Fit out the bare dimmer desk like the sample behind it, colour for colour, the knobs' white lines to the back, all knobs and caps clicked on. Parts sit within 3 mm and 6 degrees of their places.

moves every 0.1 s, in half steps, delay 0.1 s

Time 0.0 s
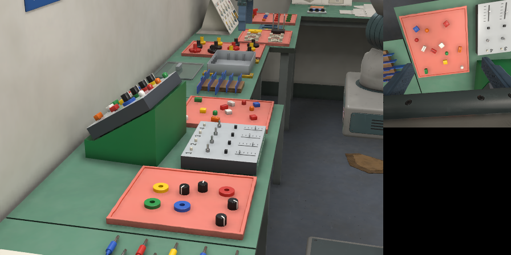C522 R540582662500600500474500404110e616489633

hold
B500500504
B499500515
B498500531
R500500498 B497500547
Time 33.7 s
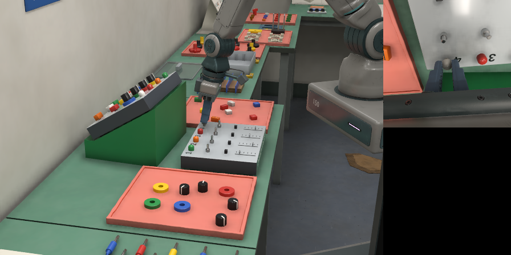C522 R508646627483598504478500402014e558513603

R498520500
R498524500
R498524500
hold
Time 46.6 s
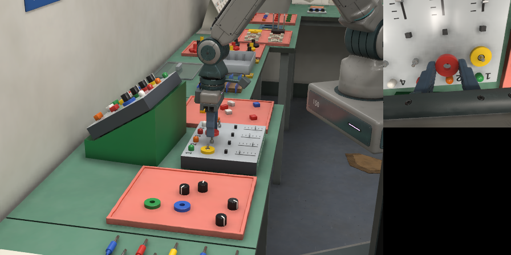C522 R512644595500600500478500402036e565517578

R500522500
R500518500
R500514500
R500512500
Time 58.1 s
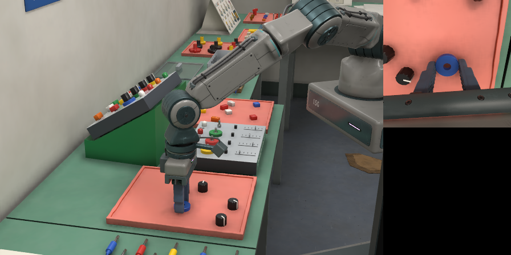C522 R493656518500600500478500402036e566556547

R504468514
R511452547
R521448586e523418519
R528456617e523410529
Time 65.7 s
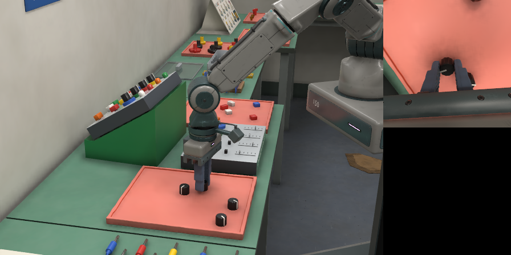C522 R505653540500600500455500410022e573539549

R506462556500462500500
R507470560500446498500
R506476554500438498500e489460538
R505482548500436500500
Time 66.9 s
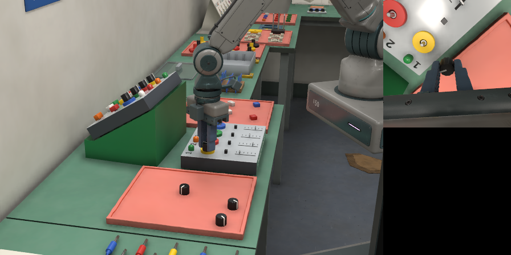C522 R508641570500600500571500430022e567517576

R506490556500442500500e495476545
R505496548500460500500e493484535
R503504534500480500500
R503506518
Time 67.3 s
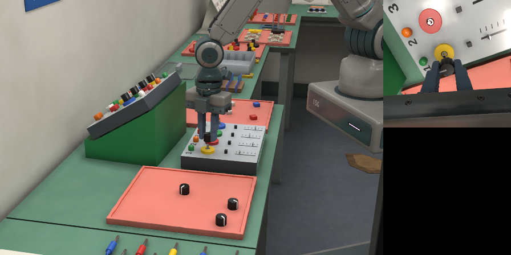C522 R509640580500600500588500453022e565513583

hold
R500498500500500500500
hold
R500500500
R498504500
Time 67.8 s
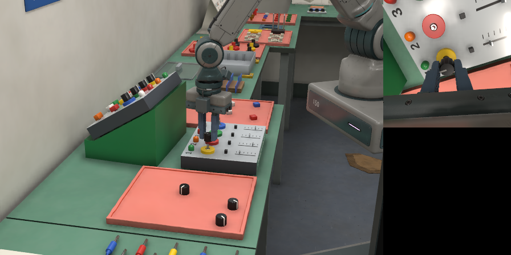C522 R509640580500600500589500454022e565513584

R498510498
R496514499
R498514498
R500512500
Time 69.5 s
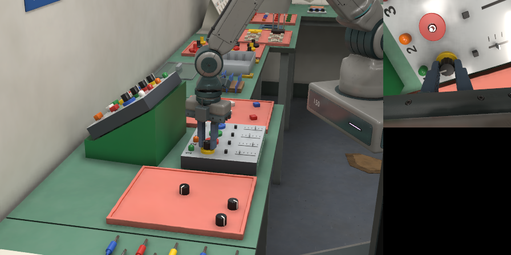C522 R509646580500600500589500453022e561517583

R500496500
R500494500
hold
hold
R500494500500498500512
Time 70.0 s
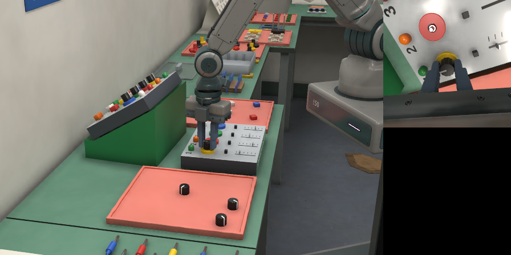C522 R509646580500600500589500453022e562517583

hold
hold
hold
R500494498
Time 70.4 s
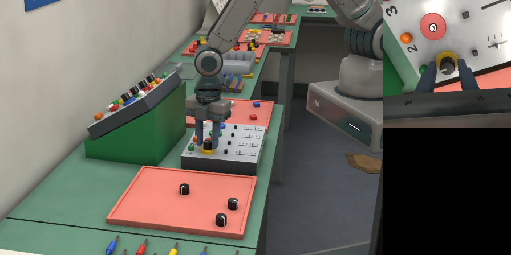C522 R509645580500600500589500454034e562516583

R499480496
R493470481
R483468454
R475480425500496500505
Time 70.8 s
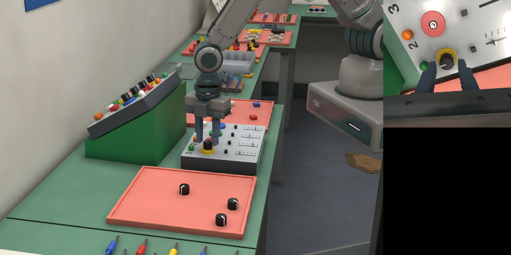C522 R508641578500600500589500454034e564515582

R467496398500490500500
R463512384500488500500e493550438
R460520381500488500500
R463524386500488500500
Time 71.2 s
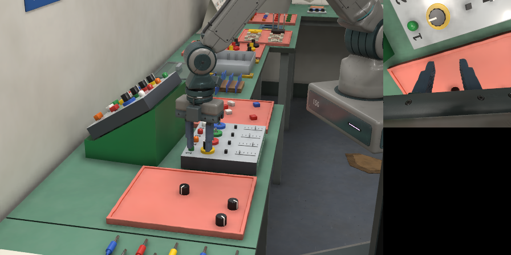C522 R501641558500600500592500460039e563524571

R464526396500490500500
R472528419
R480526448
R490518475
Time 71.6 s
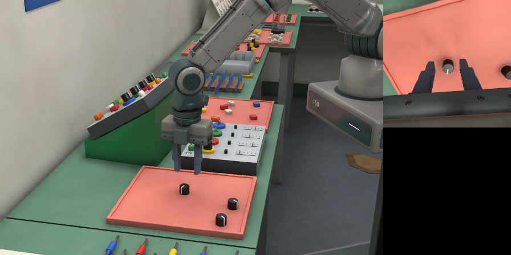C522 R495646538501600501594500465039e560536563

R497508490
hold
hold
hold
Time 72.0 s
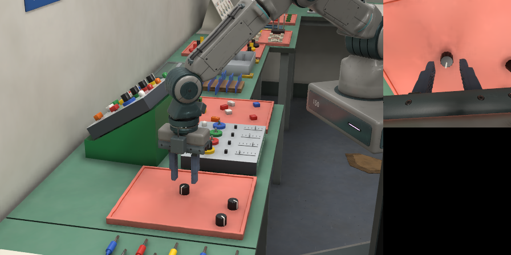C522 R494648536500600500594500465039e560537562

R498512500500498500500
R498524500
R500532502500498500500
R500530500
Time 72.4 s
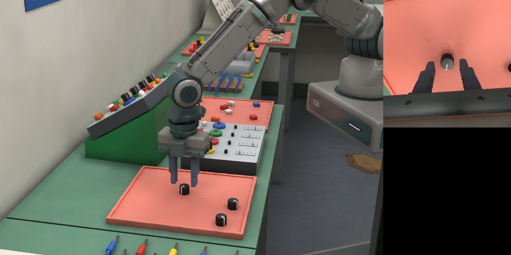C522 R493652536500600500594500466039e558539562

R502522502
R500512500500500500461
R500504500
hold
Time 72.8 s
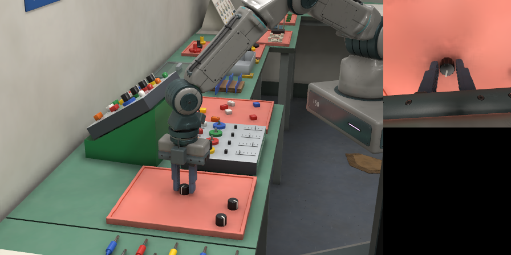C522 R494655536500600500594500466022e558541562

hold
R500500502
R504494514
R511486531500504500500
R517472562498520500500
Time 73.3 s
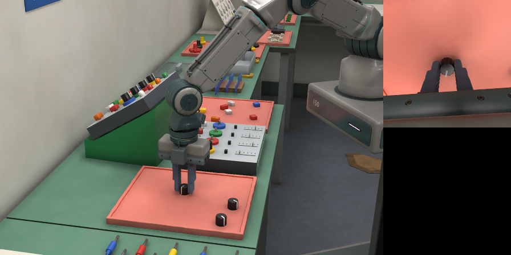C522 R494654538500600500594500466022e558539563

R525462585500538500500e522438527
R529454597500554500500e528434526
R530454595502562500500
R530456595502568500500
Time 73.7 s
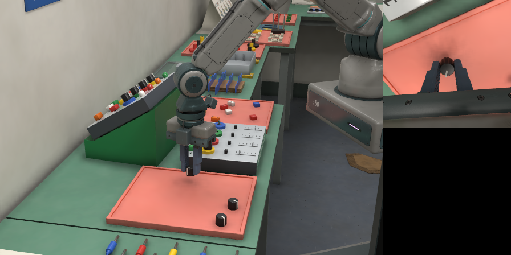C522 R499647554500600500581500441022e563526569

R528458595500570500500
R528456593500570500500
R528456593500568500500
R530462595502566498500
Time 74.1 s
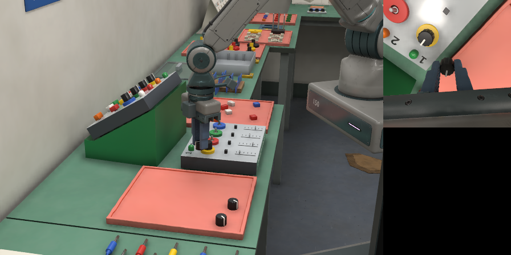C522 R505638573499600500544500410022e569516575

R531470597502564498500
R527494587500546500500e506484523
R521518572500526500500
R513538545502510500500
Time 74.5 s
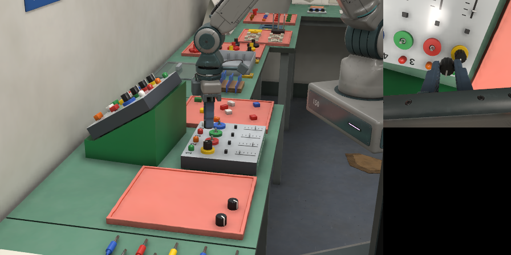C522 R511634591500600500508500400022e570511580

R505538519
R503526504500500500500
hold
hold
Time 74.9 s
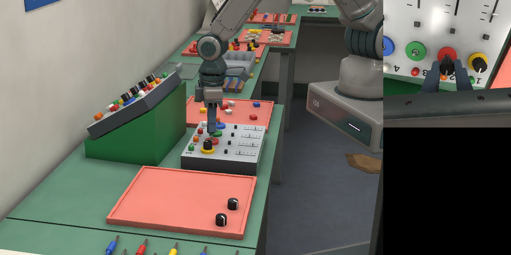C522 R512640595500600500504500400022e567514581

hold
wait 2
R500504500
R500510500
R500512500
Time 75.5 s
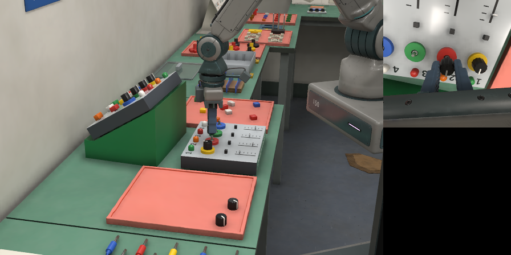C522 R512641595500600500505500400022e566514581

R500512500
R500510500
R500510500
R500506500
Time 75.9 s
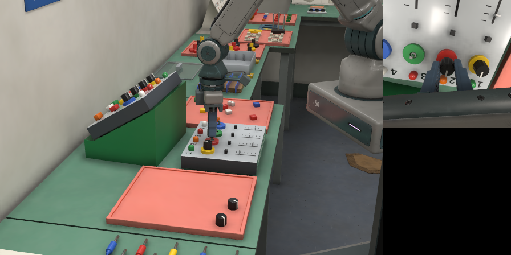C522 R512643595500600500505500400022e565515581

hold
hold
R500506500
R500512500
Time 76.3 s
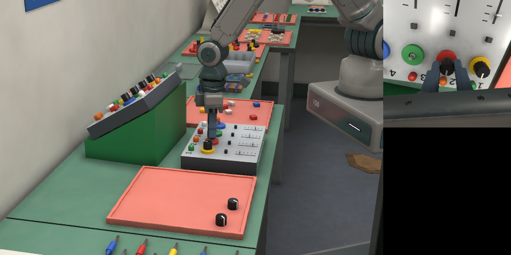C522 R512644595500600500505500400022e564516581

R500522500
R500524502
R500522500
R500520500
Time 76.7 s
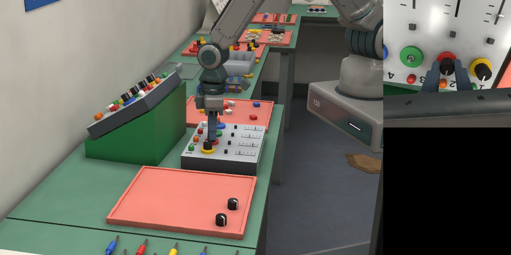C522 R512646595500600499505499400023e563517581

R500508500
R500496500
R500492500
hold
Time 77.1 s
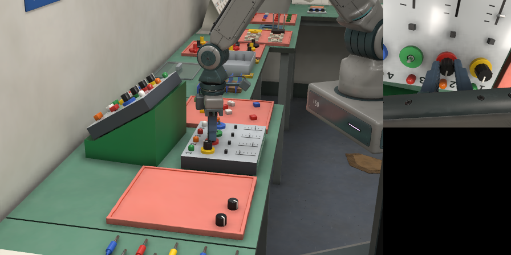C522 R512646595500600500505500400022e563516581

hold
R500492500500502500512
hold
hold
hold
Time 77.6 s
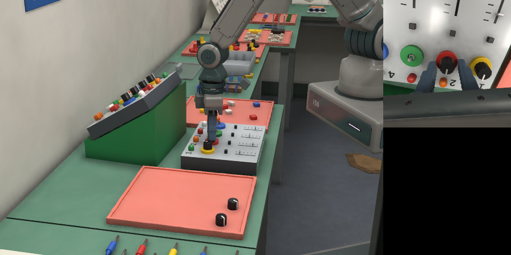C522 R512645595500600500504500400034e564516581

R500500500
R502486498
R502472490500498500500
R506464459500494500500
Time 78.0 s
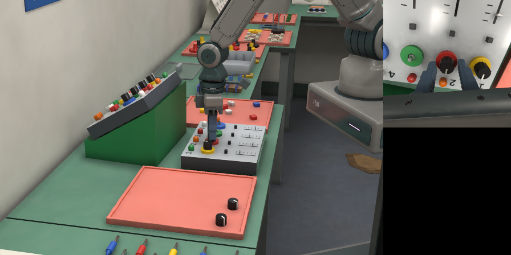C522 R512643595500600500504500400034e566514581

R509468424500486500503
R512484393500470500500e539500452
R514500379500454500500
R515512372500444500500
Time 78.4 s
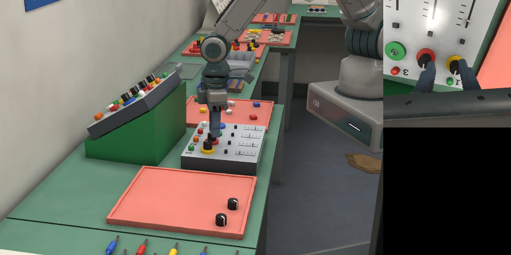C522 R514638579500600500519500402037e573514573

R515514370500440500503
R515514372500438500500
R515514372500438500500
R515516372500438500500
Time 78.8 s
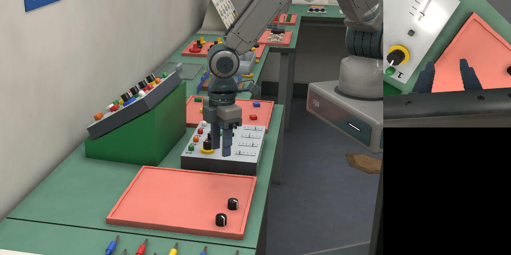C522 R517641553500600500557500418040e576518564

R515516372500440500500e511538454
R514518379498450500500e509542452
R514520389498464500500
R508520420498480500500
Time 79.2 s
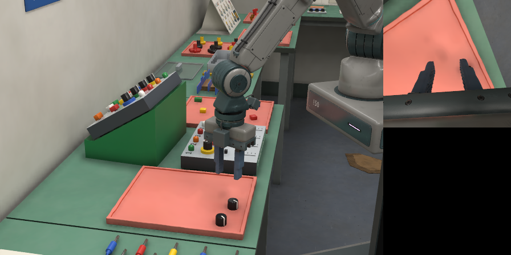C522 R520644527500600500584500445040e578526555

R505520455
R503514481
hold
hold
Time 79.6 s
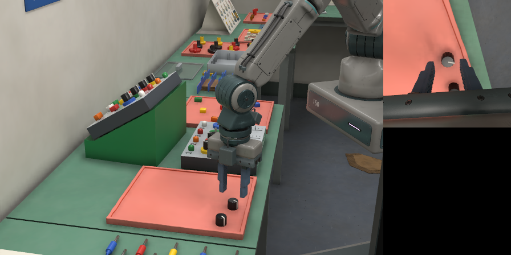C522 R521648518500600500587500450040e578530552

hold
R498512500
R498524500500498500500
R498532500
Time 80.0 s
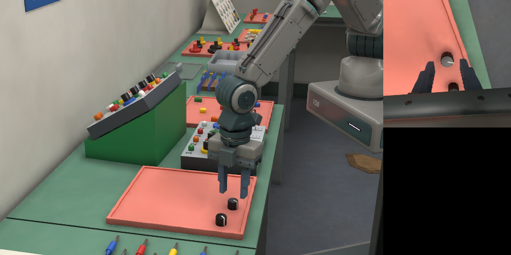C522 R521648518500600500587500450040e578530552

R500530500
R500522500
R502514498500500500460
hold
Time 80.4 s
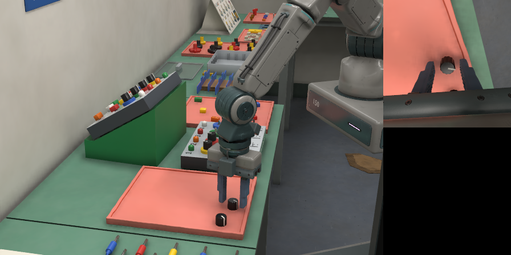C522 R521654518500600500587500451040e576534550

hold
hold
R501498504
R499494518500502500500
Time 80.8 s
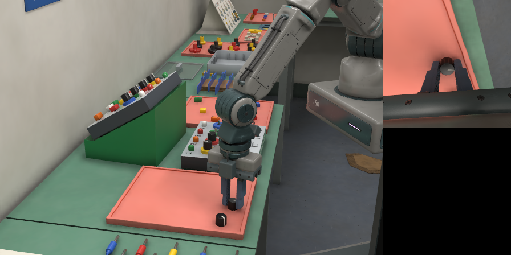C522 R521655518500600500587500451022e576534550

R498488539500506500500
R494480570500524500500
R491472592500544500500
R492470594500560500500
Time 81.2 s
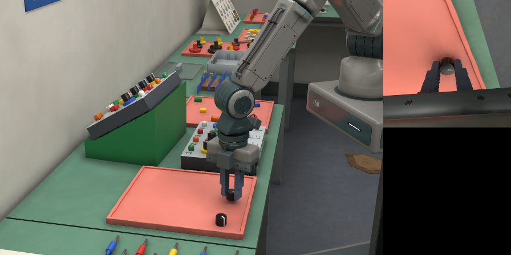C522 R520651530500600500578500438022e575528555

R495474586500568500500e511470519
R497478575502572500500
R496480571502572500500
R494478570500572500500
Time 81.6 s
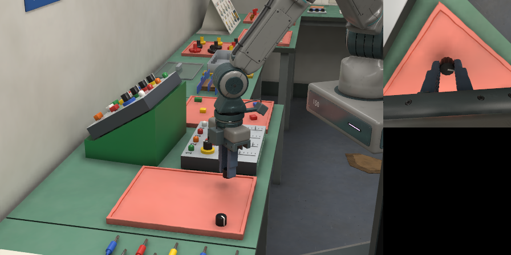C522 R520646546500600500540500408022e577522559

R494480572500572500500
R494478572500572500500
R496480571502572500500
R494478570500574500500
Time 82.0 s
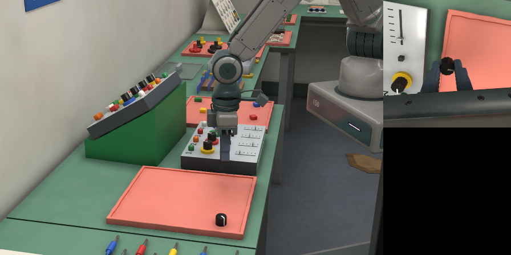C522 R518642561500600500490500400022e578518562

R496478569500572500500
R496478571500572500500e503492506
R496480571500572500500e503496504
R494480570500572500500
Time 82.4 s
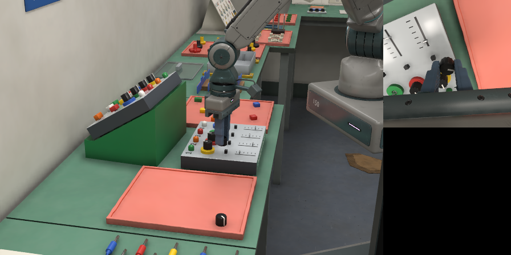C522 R518638575500600500443500418022e579516564

R494480570500572500500
R494478572500572500500
R496480571500572500500
R496480580502572500500
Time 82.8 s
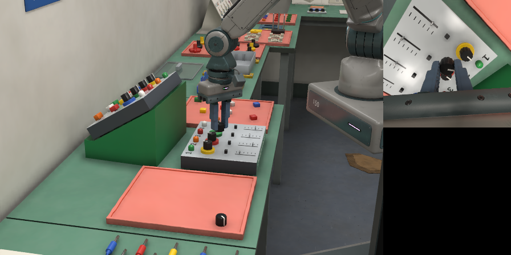C522 R517634589500600500410500456022e578515566

R495486586502570500500e479508507
R493506590500554500500e464516514
R494526584500534500500
R496542557500516500500
